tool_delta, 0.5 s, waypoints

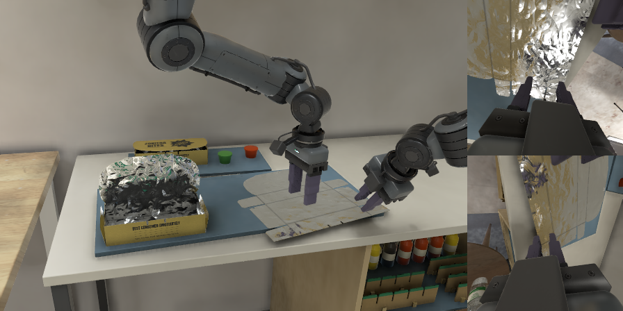R 312 463 831, -23 85 48, -37 -53 76, 19. L 167 447 837, 0 100 0, 44 0 -90, 50. Base. Camera 1387, 1 39 92, 100 -2 0

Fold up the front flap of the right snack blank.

R499484533500499501500 L507455555500500502500 B500500500
